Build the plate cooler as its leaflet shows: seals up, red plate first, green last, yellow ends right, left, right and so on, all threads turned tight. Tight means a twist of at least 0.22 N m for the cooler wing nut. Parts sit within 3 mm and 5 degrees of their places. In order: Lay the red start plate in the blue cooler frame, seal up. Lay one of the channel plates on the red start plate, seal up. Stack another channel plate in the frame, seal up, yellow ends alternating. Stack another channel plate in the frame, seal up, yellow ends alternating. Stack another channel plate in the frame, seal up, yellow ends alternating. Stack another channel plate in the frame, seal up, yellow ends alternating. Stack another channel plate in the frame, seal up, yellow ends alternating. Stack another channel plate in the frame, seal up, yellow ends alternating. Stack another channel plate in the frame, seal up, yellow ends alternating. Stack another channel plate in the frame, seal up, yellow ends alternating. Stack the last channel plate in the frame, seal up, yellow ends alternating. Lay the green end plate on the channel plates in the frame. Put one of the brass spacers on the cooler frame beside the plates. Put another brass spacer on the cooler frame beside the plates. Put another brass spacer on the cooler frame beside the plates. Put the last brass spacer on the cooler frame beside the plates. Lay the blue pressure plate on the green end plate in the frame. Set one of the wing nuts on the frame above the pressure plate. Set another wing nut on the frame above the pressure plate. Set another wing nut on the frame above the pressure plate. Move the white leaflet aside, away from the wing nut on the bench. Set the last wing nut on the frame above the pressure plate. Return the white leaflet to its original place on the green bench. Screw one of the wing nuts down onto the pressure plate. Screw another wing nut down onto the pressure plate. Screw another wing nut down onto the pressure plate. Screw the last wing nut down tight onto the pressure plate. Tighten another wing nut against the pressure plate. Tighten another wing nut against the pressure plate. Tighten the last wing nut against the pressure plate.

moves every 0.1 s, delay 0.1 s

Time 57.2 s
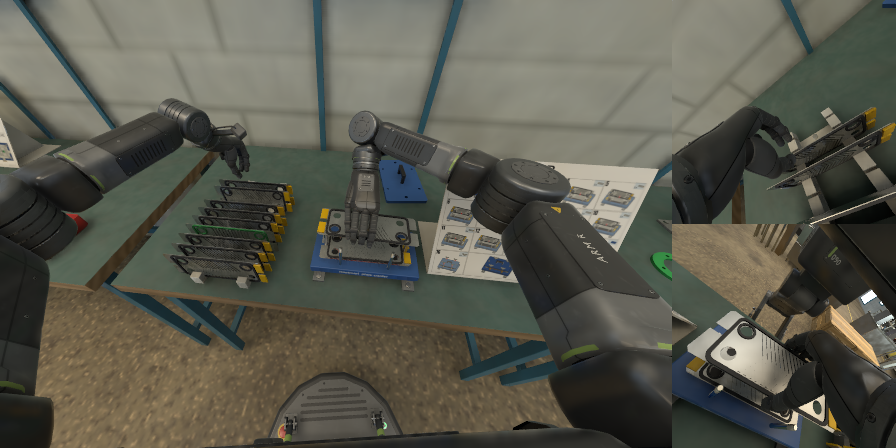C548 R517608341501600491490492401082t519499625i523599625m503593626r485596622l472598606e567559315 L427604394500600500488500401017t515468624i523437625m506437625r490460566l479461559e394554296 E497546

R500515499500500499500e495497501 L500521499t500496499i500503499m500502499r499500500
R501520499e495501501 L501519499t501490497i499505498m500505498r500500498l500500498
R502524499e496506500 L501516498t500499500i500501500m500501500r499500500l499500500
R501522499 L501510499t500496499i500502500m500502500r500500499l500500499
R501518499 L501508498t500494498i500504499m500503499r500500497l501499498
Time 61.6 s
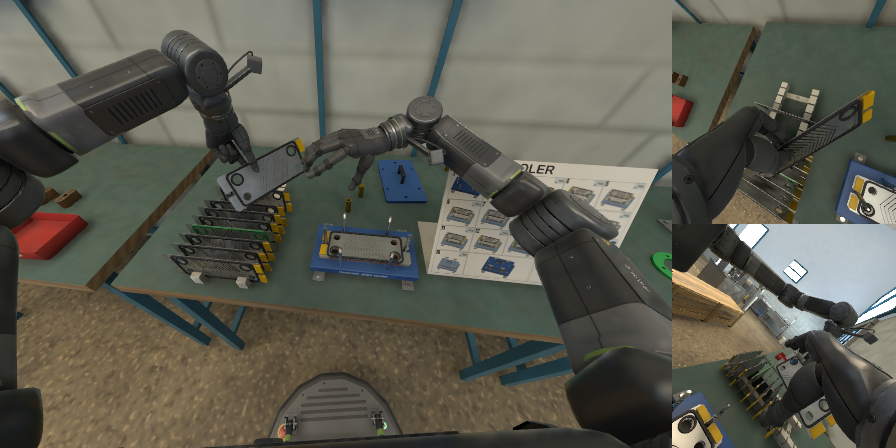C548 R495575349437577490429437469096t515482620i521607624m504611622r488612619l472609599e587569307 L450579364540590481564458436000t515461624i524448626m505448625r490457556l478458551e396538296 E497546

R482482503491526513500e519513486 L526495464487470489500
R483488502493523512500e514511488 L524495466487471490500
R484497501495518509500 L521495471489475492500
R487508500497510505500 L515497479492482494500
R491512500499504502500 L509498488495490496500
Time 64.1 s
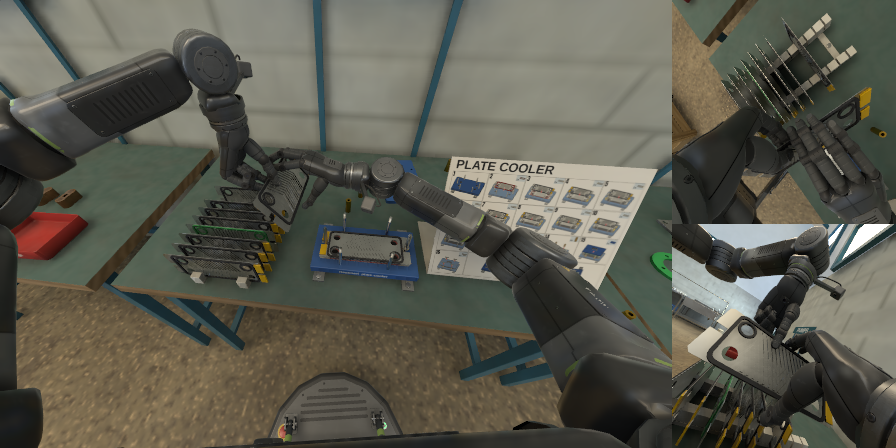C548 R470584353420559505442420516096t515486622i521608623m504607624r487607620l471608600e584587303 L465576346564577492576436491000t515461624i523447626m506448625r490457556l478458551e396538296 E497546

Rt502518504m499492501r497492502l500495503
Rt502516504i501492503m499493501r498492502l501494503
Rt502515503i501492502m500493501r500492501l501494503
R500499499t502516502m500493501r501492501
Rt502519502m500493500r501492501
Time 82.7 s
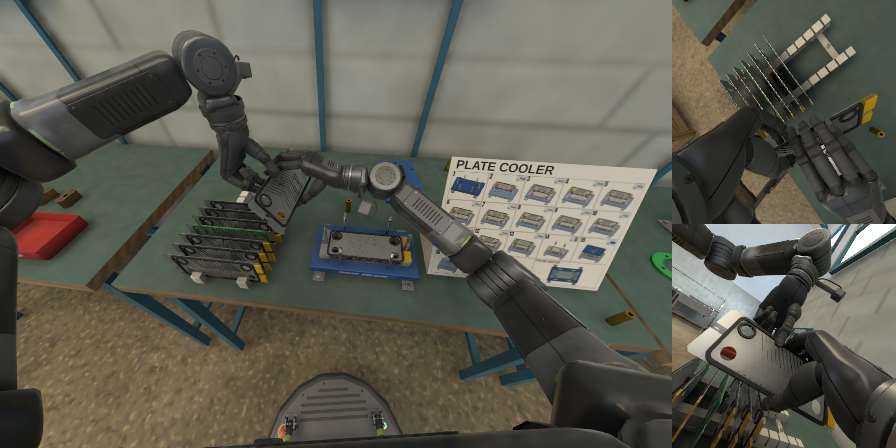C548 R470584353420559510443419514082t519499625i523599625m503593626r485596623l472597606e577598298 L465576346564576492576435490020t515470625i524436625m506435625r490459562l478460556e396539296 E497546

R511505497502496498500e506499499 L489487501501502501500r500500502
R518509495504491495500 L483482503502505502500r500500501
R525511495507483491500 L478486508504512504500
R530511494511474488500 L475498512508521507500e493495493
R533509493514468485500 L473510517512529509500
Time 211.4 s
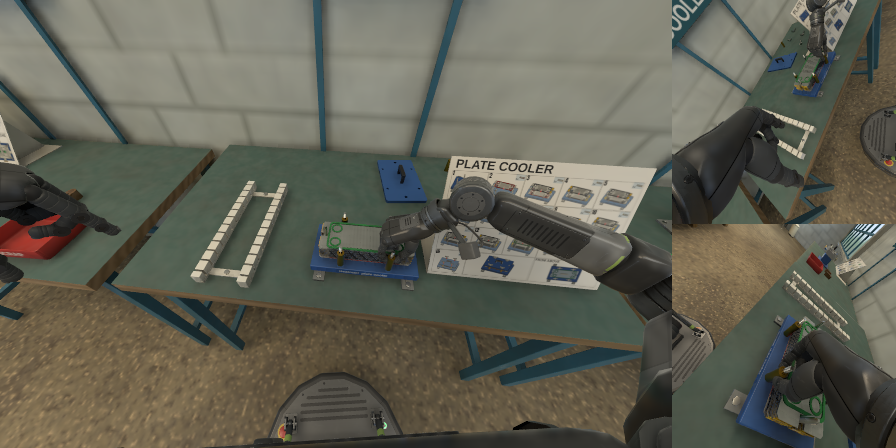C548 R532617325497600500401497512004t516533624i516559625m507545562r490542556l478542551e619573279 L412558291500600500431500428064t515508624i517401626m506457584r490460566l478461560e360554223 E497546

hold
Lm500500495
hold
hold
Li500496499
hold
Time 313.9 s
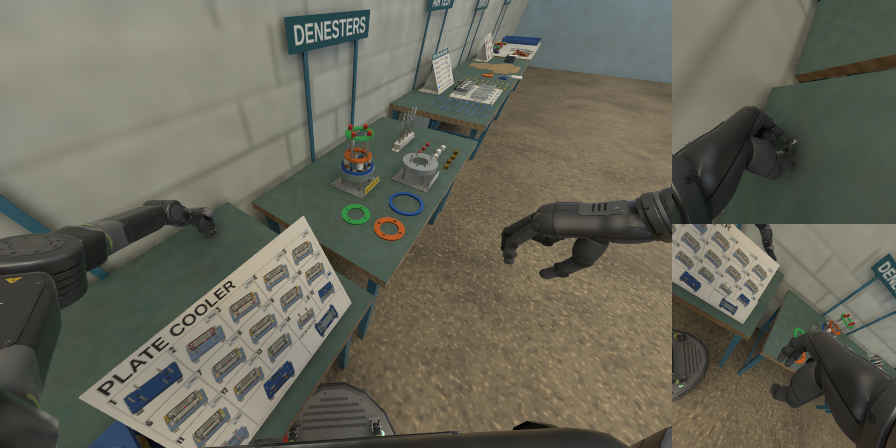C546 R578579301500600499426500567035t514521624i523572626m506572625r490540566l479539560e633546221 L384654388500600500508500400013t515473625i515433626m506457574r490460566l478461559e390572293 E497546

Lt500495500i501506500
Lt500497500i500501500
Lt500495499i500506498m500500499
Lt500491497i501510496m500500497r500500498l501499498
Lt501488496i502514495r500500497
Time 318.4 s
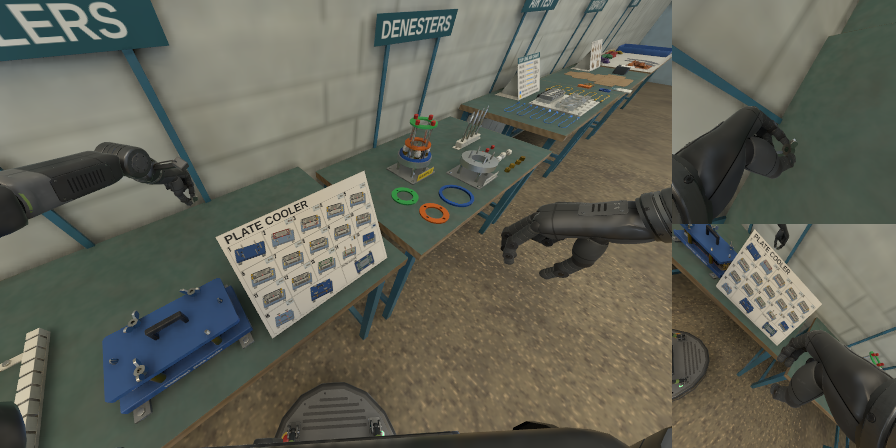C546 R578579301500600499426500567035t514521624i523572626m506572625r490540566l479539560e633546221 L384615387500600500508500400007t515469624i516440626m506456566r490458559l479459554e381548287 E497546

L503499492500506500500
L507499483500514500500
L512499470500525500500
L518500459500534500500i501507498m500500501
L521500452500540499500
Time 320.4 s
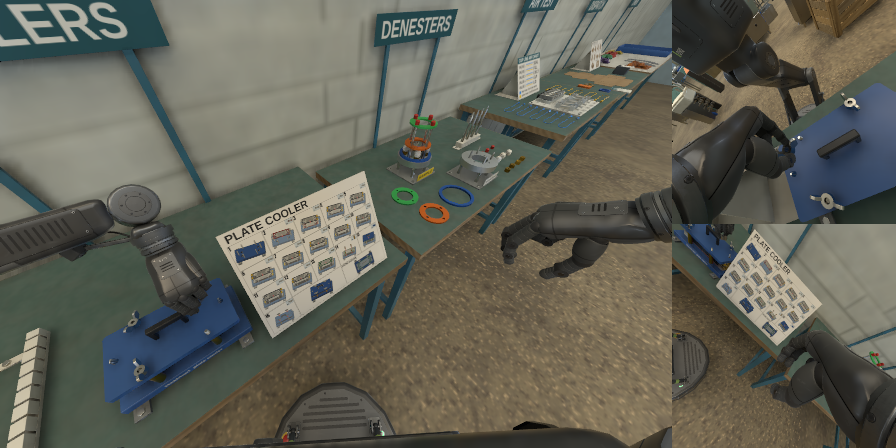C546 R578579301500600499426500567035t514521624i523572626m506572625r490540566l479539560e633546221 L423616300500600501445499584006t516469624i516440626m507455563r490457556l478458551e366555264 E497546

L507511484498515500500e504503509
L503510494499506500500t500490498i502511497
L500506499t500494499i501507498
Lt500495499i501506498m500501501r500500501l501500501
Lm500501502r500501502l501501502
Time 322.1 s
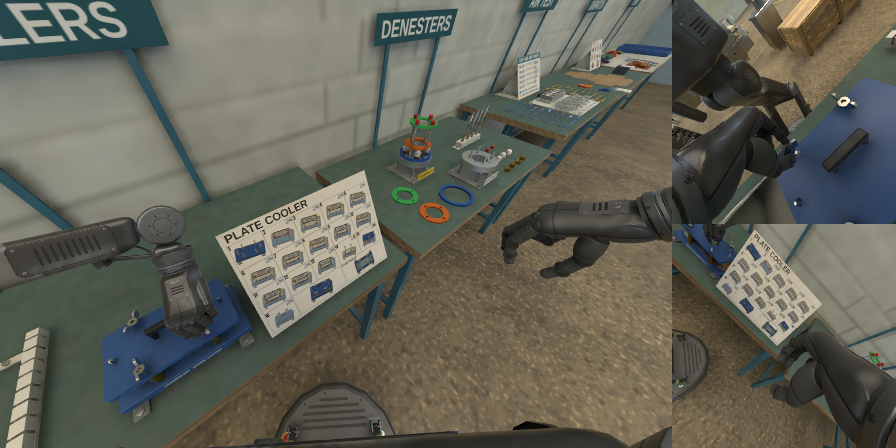C546 R578579301500600499426500567035t514521624i523572626m506572625r490540566l479539560e633546221 L426624293499600497462502592007t515470625i516440626m507456566r490458559l478460554e368557269 E497546

L500509500
L500507500
L500505500
L500504501
L500503501
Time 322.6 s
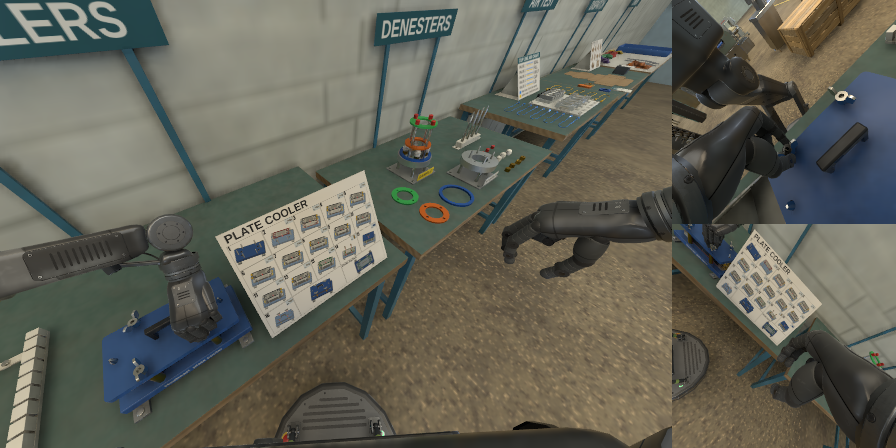C546 R578579301500600499426500567035t514521624i523572626m506572625r490540566l479539560e633546221 L426629293500600497462503592007t515470625i516440626m507456566r490458559l478460554e368559269 E497546

hold
Lt500493498i501507498m500500501
Lt500494498
hold
R499498501t501498500i500503500m501503500 Lt500496499i501505499
R495492503 Lt500498500i500502500
R490483506500501499500i500502500 Lt500501500i500499500
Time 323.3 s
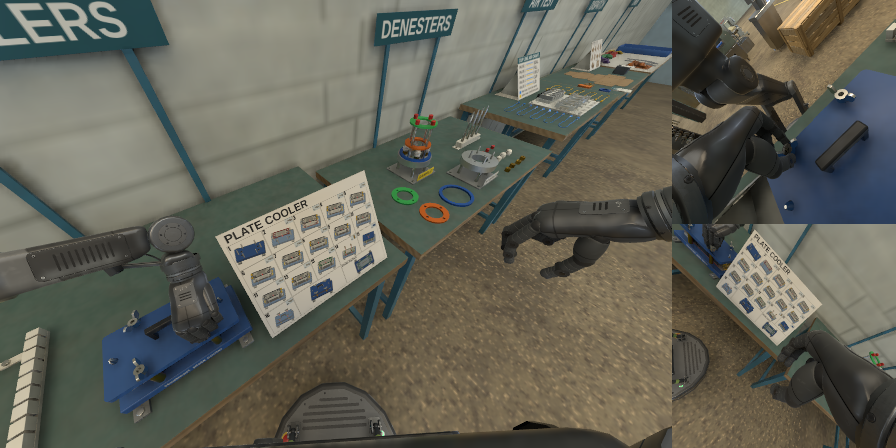C546 R577578301500600499426500567037t515521624i523573626m506573626r490540566l479539560e633546221 L426629293500600497462503592007t516469624i516440626m507456567r490458559l478460554e368559269 E497546

R481471511499501499500t500499500 L499497501t500501500i500499500
R473461516498501499500 L499493501499499500500t500502500i500498500
R466463521498502498500 L498484501499496500500t500502500i500497500
R460470524498502497500e486512593 L497475501500491500500t500505500i499493500m500500501r500500501l500500501
R453482527497503497500 L495470501501481500500t500510500i499488499m500501503r500500502l501501502
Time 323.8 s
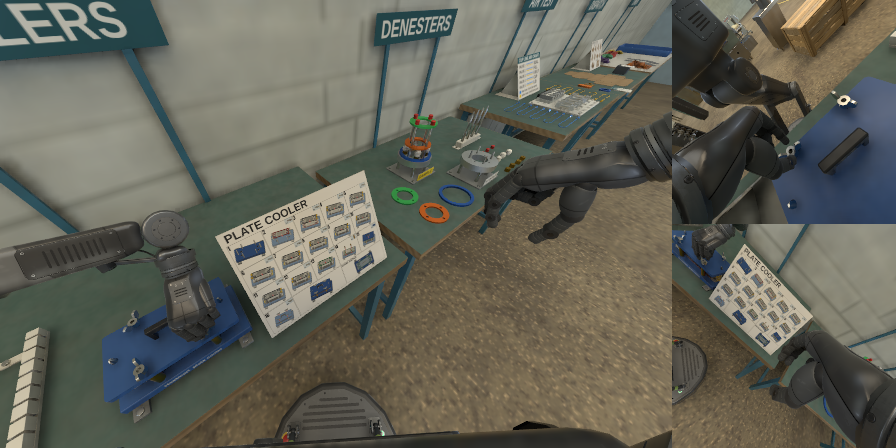C546 R564562309502600497427504569040t515519624i523574626m507575625r490540566l479539560e634552248 L425625293500600496458503591011t516472624i516437626m507456567r490458559l478460554e367558268 E497546

R447492529497503497500 L492468500500470500500m500501505l501502503
R444498529497503497500e459495571 L490469500500463500500t500505500m500500505r500500502l501502503e492496477
R443499529498503497500 L489468500501460500500i500498500m500500504r500500502e487494452
R444499530498503497500 L489467499502457500500r500500502l500500502
R444499530498503498500 L489466499501456500500r500500502
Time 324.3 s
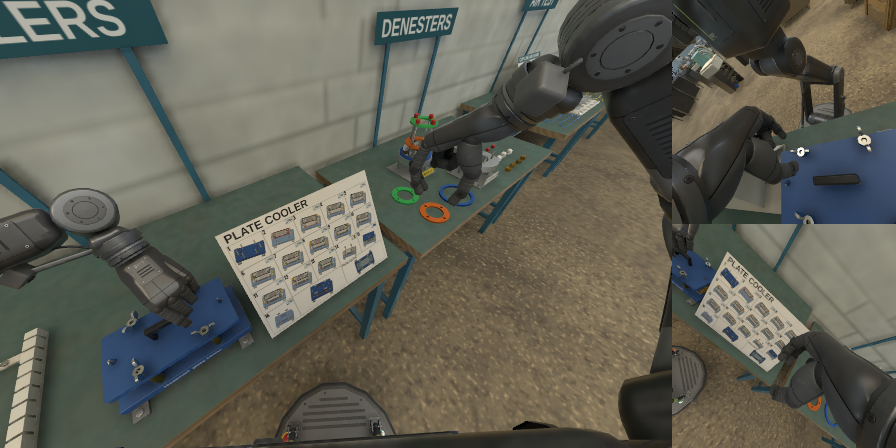C546 R534559326508599490432513573040t515519624i523574626m507575625r490540566l479539560e610550295 L421606294501600498410502543025t515481625i515426625m507457574r490458563l479462557e360553244 E497546

R445501530498503498500 L490468499500457500500r500500502
R446500531498502497500 L491468500500458500500l500499501
R446500531498502497500 L491468501500458501500r500501501
R447501531498503498500 L491468501500458501500r500501501l500499501
R448503530498503498500 L492469500500459501500
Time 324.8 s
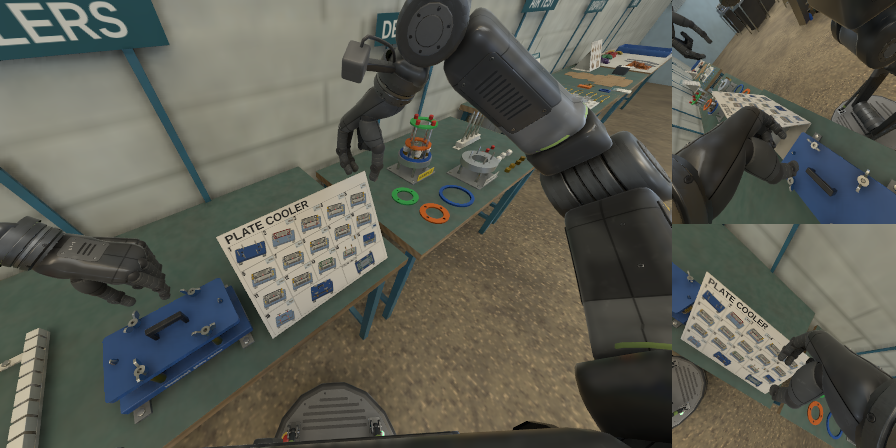C546 R507559341513598485437520575040t515519624i523574626m507575625r490540566l479539560e587545311 L416591294501600499404501473025t515481625i515426625m507457574r490459565l478461559e360555224 E497546

R450507529498503498500 L493471500500462500500r500501501
R456519526498502499500 L495478500500471500500e504506488
R463532523499502499500 L497485500500481500500
R471544519499502499500 L500492500500491500500
R476548516
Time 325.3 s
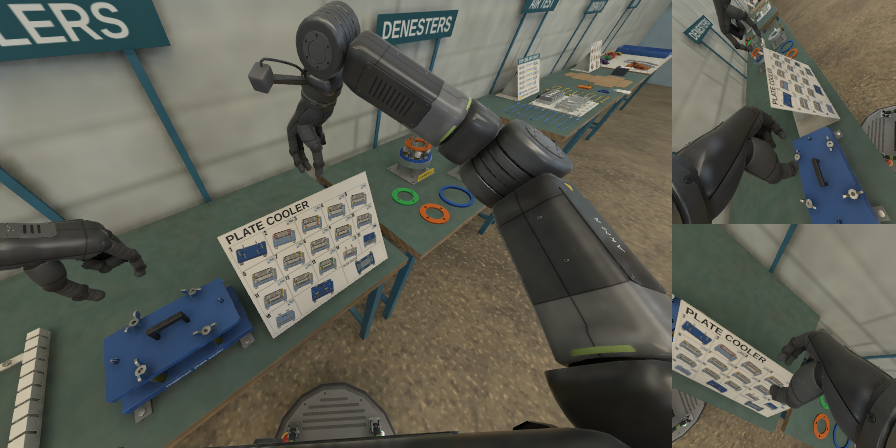C546 R483569355516597480442526577040t515519624i523574626m507575625r490540566l479539560e560544318 L412580295501600500431501428025t515481625i515426625m507457574r490460566l478461559e362558214 E497546

R484539512500501500500
R490526508
R496513503
hold
hold
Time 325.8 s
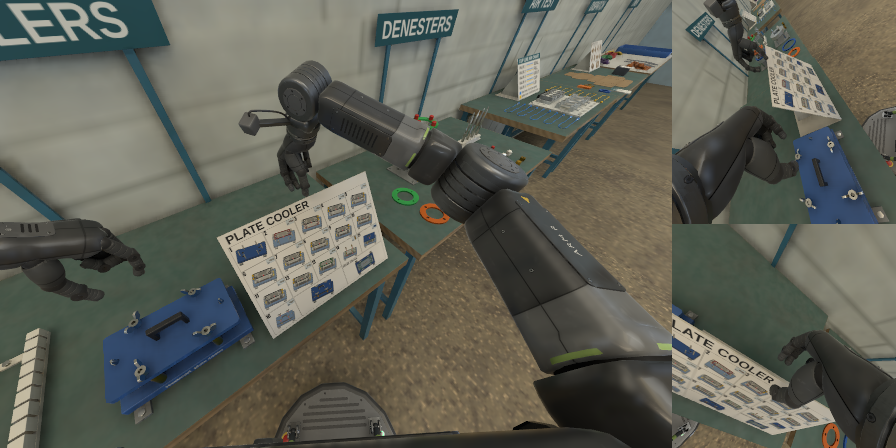C546 R476584359516596479443527577040t515519624i523574626m507575625r490540566l479539560e552552318 L412580295501600500431501428025t515481625i515426625m507457574r490460566l478461559e362558214 E497546

hold
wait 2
L502499499
R502499499 L502498498
L502498498
hold
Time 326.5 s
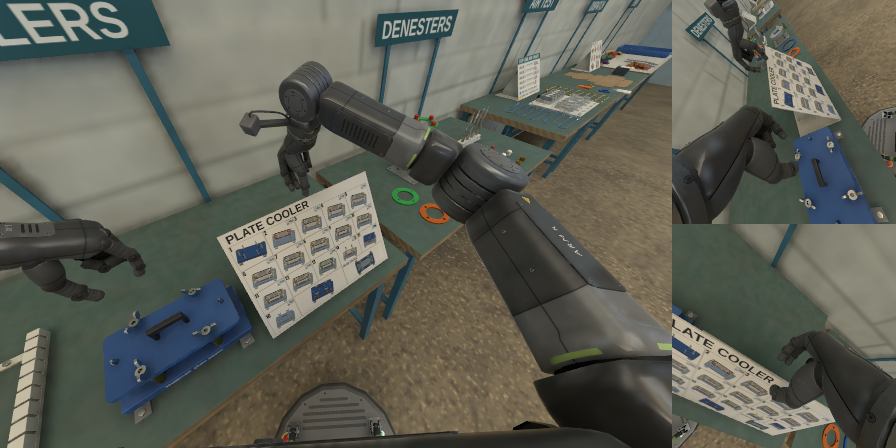C546 R477584359516596479443527577040t515519624i523574626m507575625r490540566l479539560e552552318 L413580294501600500431501428025t515481625i515426625m507457574r490460566l478461559e362558214 E497546

hold
hold
R502502499t500505500i500495500m500494500
R503507498
R504514496t500505500i500495500e507505500
R505518495499500500500t500504500i500494500m500494500
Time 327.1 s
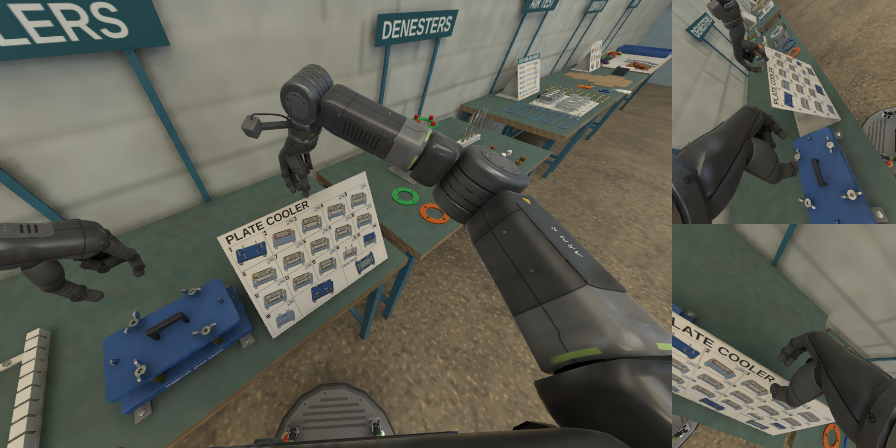C546 R477586359516596479443527578033t515523624i523571626m507570626r490540566l479539560e553553318 L413580294501600500431501428025t515481625i515426625m507457574r490460566l478461559e362558214 E497546

R506518495t500504500i500495500m500494500
R505516496500501500500t500504500i500494500m500494500
R503511497t500504500i500494500m500494500
R501504498t500504500i500494500m500494500
R501500499t500504500i500494500m500494500
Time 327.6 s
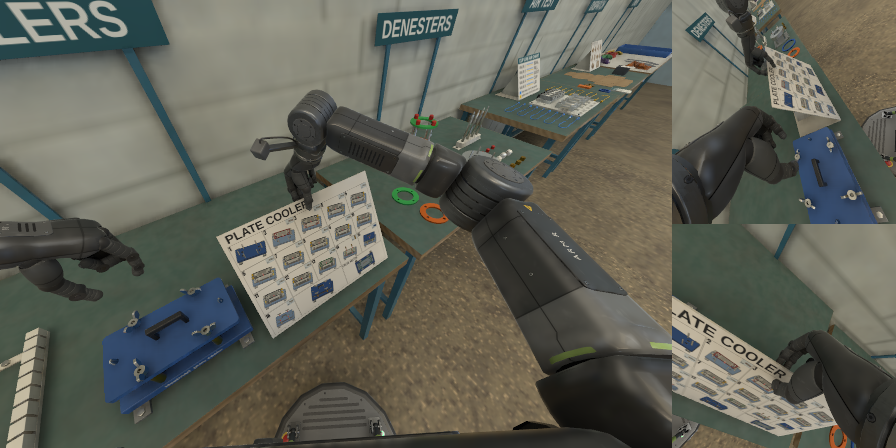C546 R479594357516596478443527578018t515529624i523562626m507561626r490540566l479539560e556557318 L413579294501600500431501428025t515481625i515426625m507457574r490460566l478461559e362558214 E497546

Rt499504500i500494500m500494500
Rt499504500i500494500m500494500
Rt500505500i500494500m500494500
Rt500505500i500495499
Rt500505500m499498499
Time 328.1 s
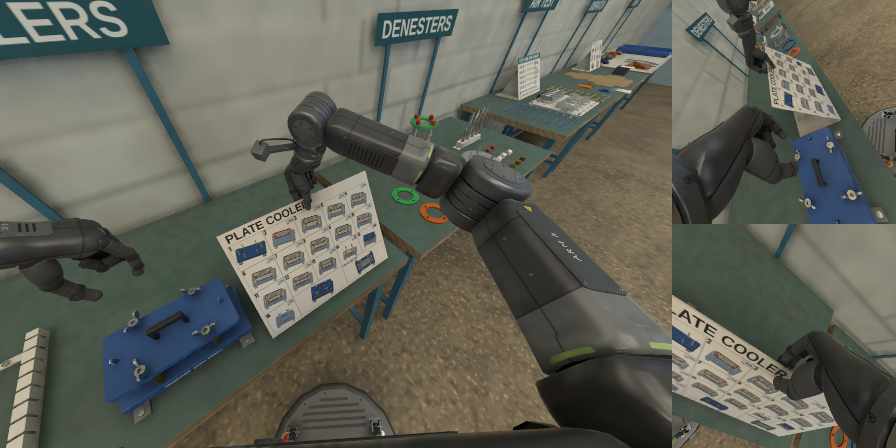C546 R479594357516596478443527578003t515535624i524553626m507553626r490540566l479539560e556557318 L413579294501600500431501428025t515481625i515426625m507457574r490460566l478461559e362558214 E497546

hold
Rt501508497i499495498m499494497l500500499
R502499498t502516494i498491497m499490496r500500497l500500497
R503498497t503522490i497488495m499487493l501500497
R506495493501500501500r500500497
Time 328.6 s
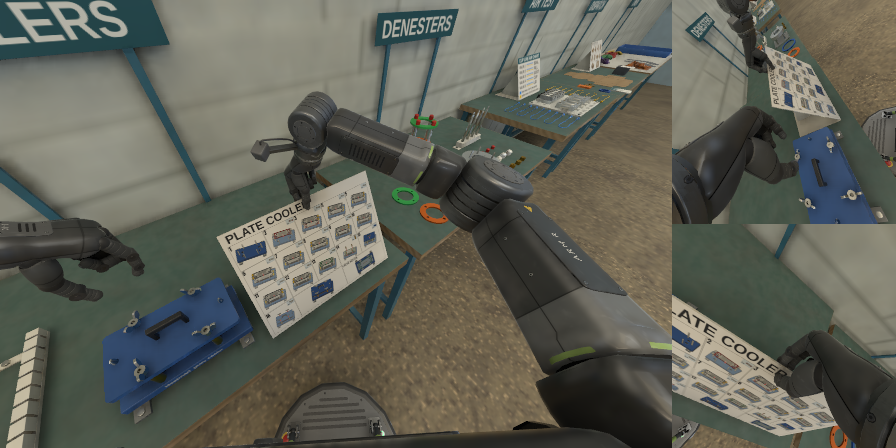C546 R479594357516596478443527578000t515538624i524551625m506551626r490540564l479539558e556557318 L413579294501600500431501428025t515481625i515426625m507457574r490460566l478461559e362558214 E497546

R510492488502500502500i496488495r500500497l501501497
R514489483503500503500m499488494
R516487479503500503500r500500497
R517487478503500502500r500500497l500500498
R516487479503500502500
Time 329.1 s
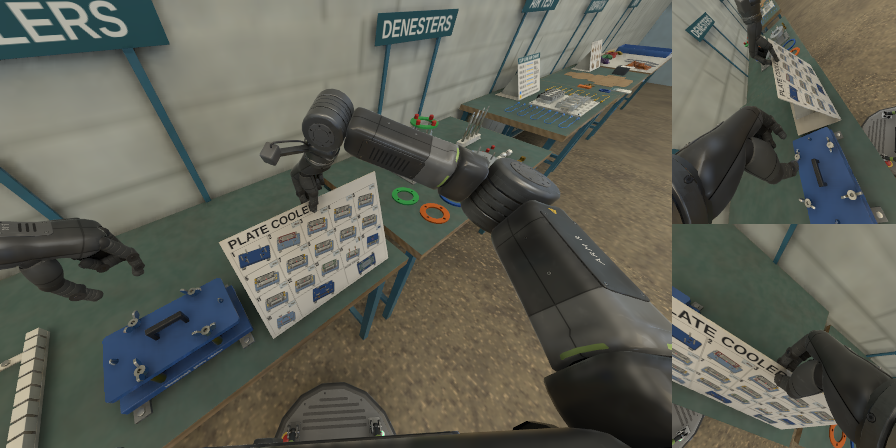C546 R484590349512598483442521579000t515537624i524550625m504550626r490540560l479540554e565558317 L413579294501600500431501428025t515481625i515426625m507457574r490460566l478461559e362558214 E497546

R510487487503500502500t503523491r500501497l500500498
R504486496
R494488508500499501500
R486492518m501490494r499501499l500501499
R481496524500499500500
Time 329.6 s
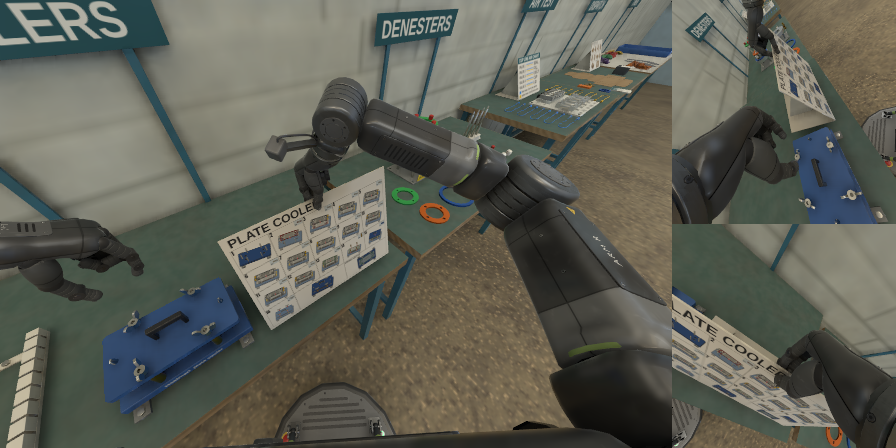C546 R484584348510599486441517579000t515537624i524550625m505549625r490541557l479540552e568556317 L412579294501600500431501428025t515481625i515426625m507457574r490460566l478461559e362558214 E497546

R481499526
R485501521t502523490m498491495r500501499l500501499
R489503516
R492506511500500500500
R494508509499499499500
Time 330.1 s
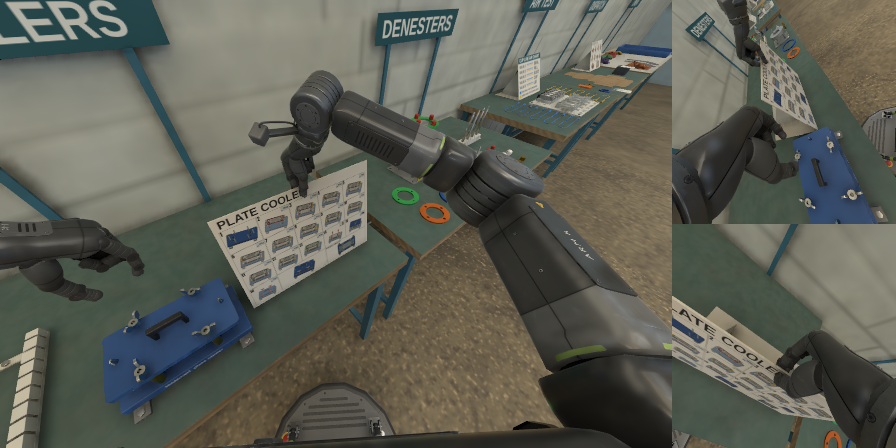C546 R477585359510598486441518579000t515537624i524550625m508549625r490542556l478542551e559555318 L413579294501600500431501428025t515481625i515426625m507457574r490460566l478461559e362558214 E497546

R492507511499500499500
R490508514498500498500
R488510516497500497500
R488512517497500497500e471496497
R488514516497500498500e472494496
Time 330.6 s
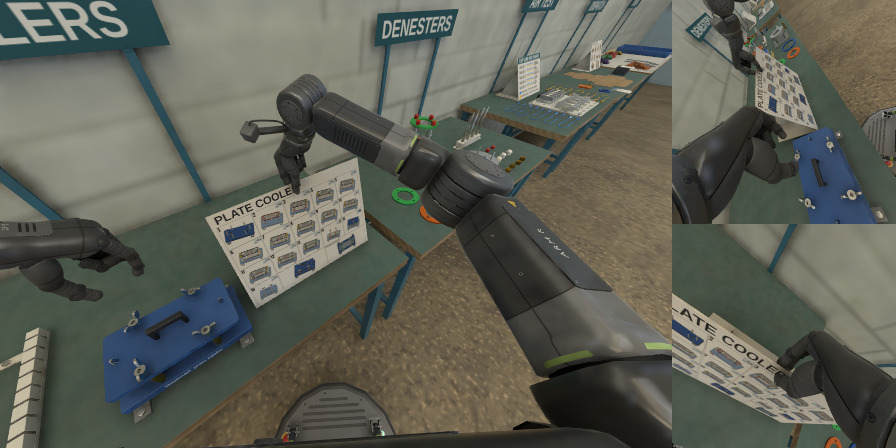C546 R471589367514597481441523578000t515537624i524550625m508549625r490542556l478542551e545554318 L413579294501600500431501428025t515481625i515426625m507457574r490460566l478461559e362558214 E497546

R489514514497500498500e471492495
R492513510498500498500e476495495
R496510505e484498496
R500507502e492501499
R502502500500500500500e499500498
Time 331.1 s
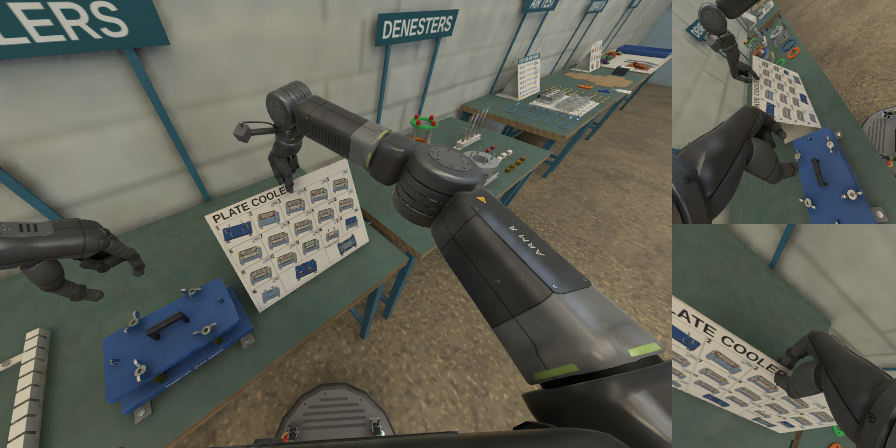C546 R467594373517596478442527577000t515538624i524550625m508550626r490542556l478542551e535551316 L413580294501600500431501428025t515481625i515426625m507457574r490460566l478461559e363558214 E497546

hold
hold
R501498499
hold
Rt502522491i497489495m497489494r500501500
hold
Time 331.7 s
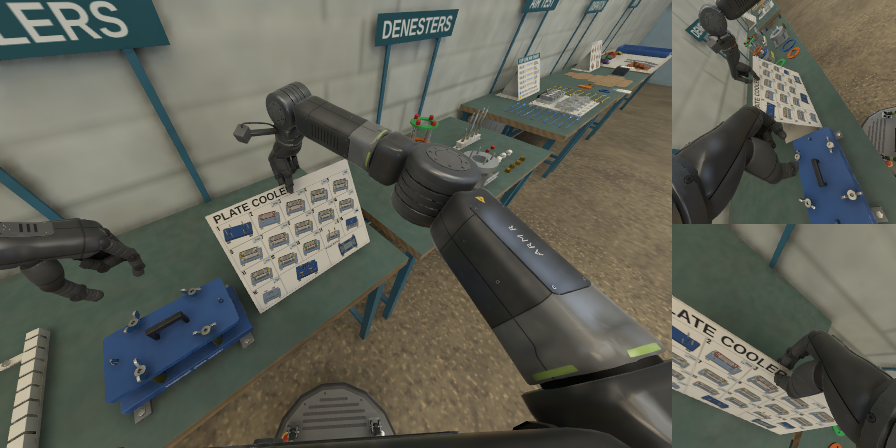C546 R466594373517596478442527577000t515538624i524550625m509550626r490543556l478542551e534550316 L413579294501600500431501428025t515481625i515426625m507457574r490460566l478461559e362558214 E497546

R501499499t502519493i497491496m497491495
Rt500508497i498496498m498496498
Rt499500500i499500500m500501500r500499500
Rt500499500i500501500
Rt500498500i500501500m501501500
Rt500498500i500502500m500502500
Rt500496500i500505500m500505499
Rt500490500i500513500m501514499r500499502l500499501
Rt500486500i501520499m499519498r500498506l500498505
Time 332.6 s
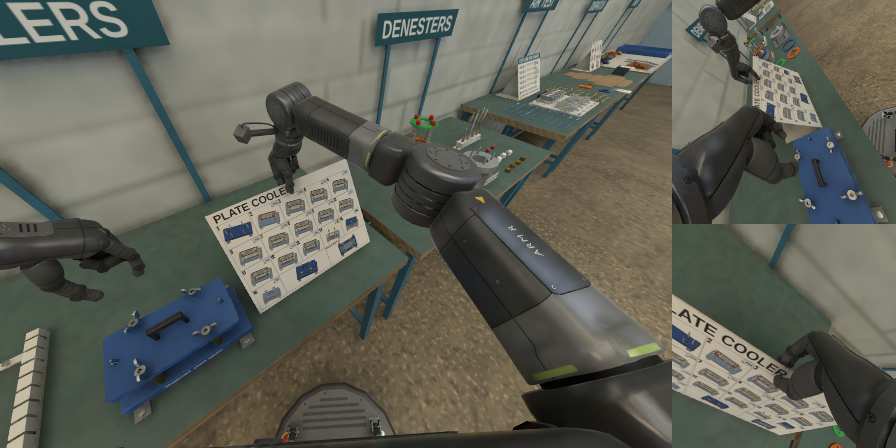C546 R466594373516596478442527577007t515533624i524556626m509556626r490542556l478542551e534550316 L413579294501600500431501428025t515481625i515426625m507457574r490460566l478461559e362558214 E497546

Rt500487500i499519498m498519498l500499504
Rt500493500i499509499m497508500l501499506
Rt500499500i499501500m498501501r500500502
Rr500500502l501499504
Rr500500502l500500502
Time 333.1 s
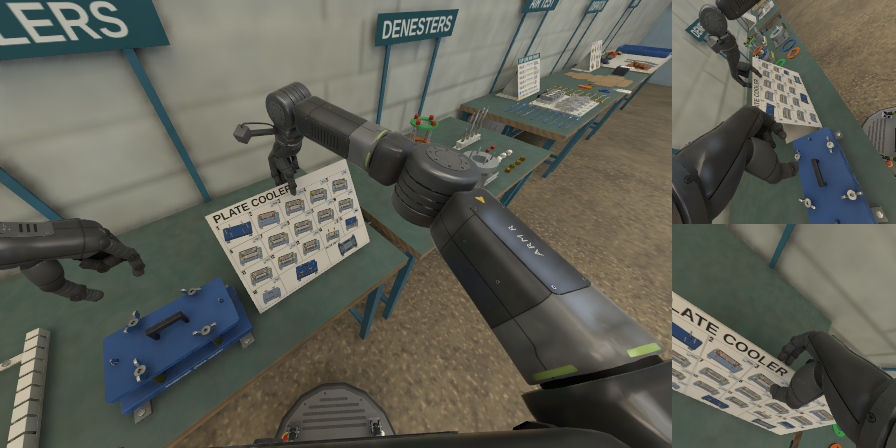C546 R466594373516596478442527577038t515521624i523573625m506573625r490540562l479539558e534550316 L413579294501600500431501428025t515481625i515426625m507457574r490460566l478461559e362558214 E497546

Rm500499500r500500502
R501497499r500500502l500500501
R501494500r500500502
R499486502e491487496
R498477504e484481494
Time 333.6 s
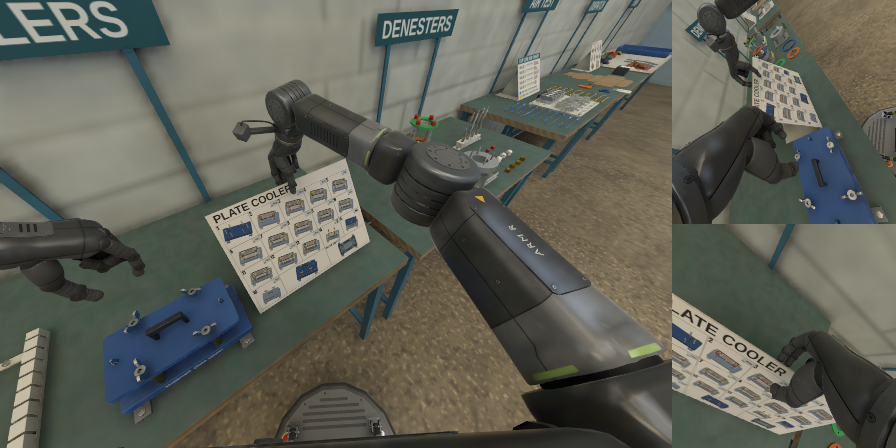C546 R466592373516596478442527577036t515521624i523572625m506572625r490540566l479539560e532548315 L413579294501600500431501428025t515481625i515426625m507457574r490460566l478461559e362558214 E497546

R497469504
R498467503
R500471501
R501478500
R501488499
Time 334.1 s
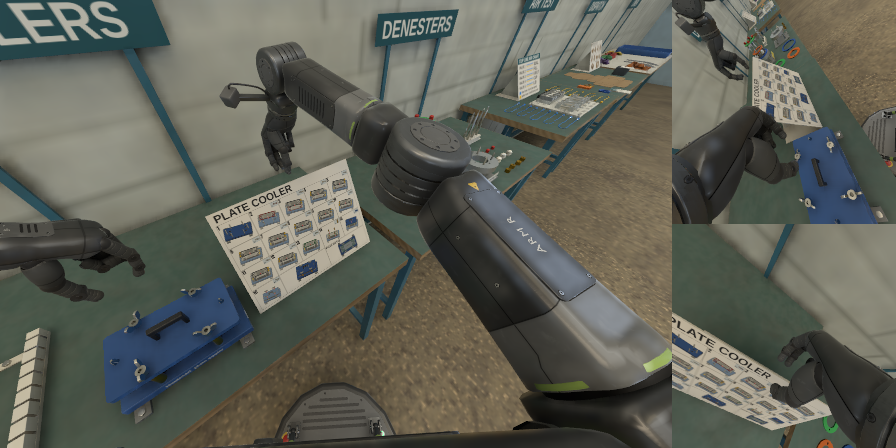C546 R465578375516596478442527577036t515521624i523572625m506572625r490540566l479539560e525540312 L413580294501600500431501428025t515481625i515426625m507457574r490460566l478461559e363558214 E497546

hold
hold
R502499499
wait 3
R502499498
hold
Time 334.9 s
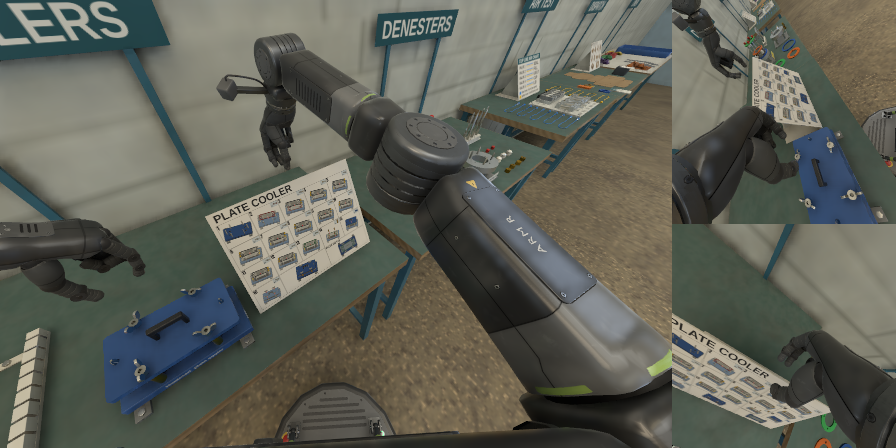C546 R465576375516596478442527577036t515521624i523572625m506572625r490540566l479539560e523539311 L413580294501600500431501428025t515481625i515426625m507457574r490460566l478461559e362558214 E497546

hold
hold
Lt502499500i500498500m500500501
Lt523487499i501488501m499500512r500501503
Lt546467488i504459493m498480540r499495528l500501510
Lt550447472i506446482m497431549r494459553l494485537
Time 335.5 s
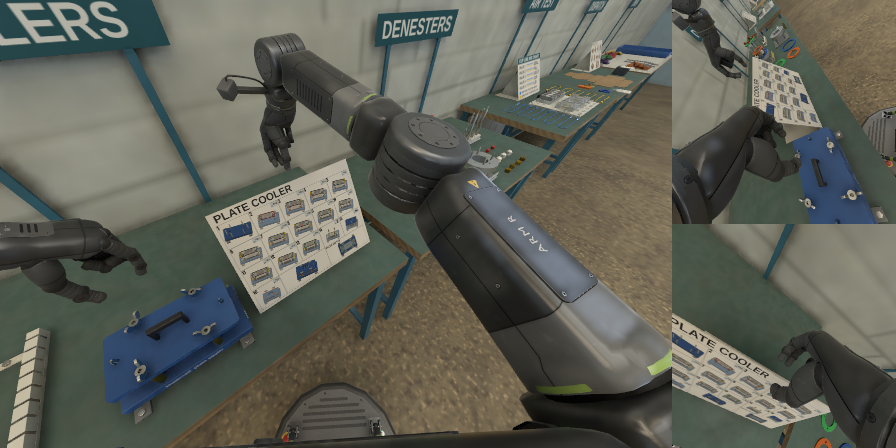C546 R465576375516596478442527577036t515521624i523572625m506572625r490540566l479539560e523539311 L413580294501600500431501428022t538470624i516410626m506456590r491461573l479461561e363558214 E497546

Lt527436458i509448473m499400521r491414540l483444541
Lt494443459i508471480m500409487r491403504l480422518
Lt485465473i506487489r498433480l483434492
Lt490486489i502498498m500485488r501478487l495468484
Lt498502501i495516514m500513510r502498498l500491492
